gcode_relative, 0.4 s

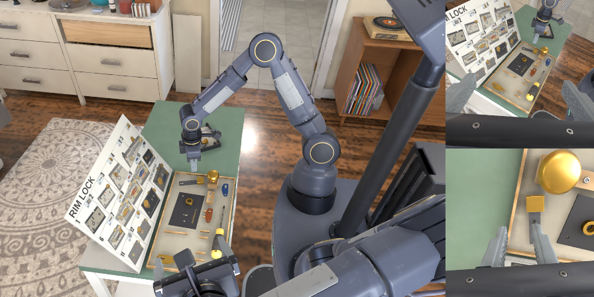R 476 -237 77, 0 -1 -100, -29 96 -1, 31. L 370 277 391, 32 -80 -50, -89 -43 11, 110. Base. Camera 290 564 948, 7 -72 -69, -99 -12 3

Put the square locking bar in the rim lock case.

T1 G91 G1 X-3.1 Y18.1 Z-21.9 A0.3 B0.1 C-1.0 S30.8
T2 G91 G1 X0.0 Y-0.1 Z0.0
